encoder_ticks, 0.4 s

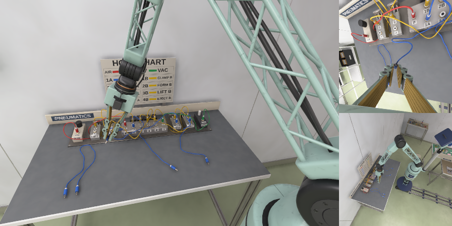R joints 59 41 113 53 27 0, 522 -584 146, 38 6 -92, -89 31 -34, 12. Torso joints 238. Base. Camera 434 107 721, -23 -80 -56, -97 25 5
2720,2519,3334,2650,2352,2052,12,238,0,0,2048

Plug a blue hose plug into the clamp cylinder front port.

2675,2489,3363,2677,2151,1988,0,238,0,0,2048
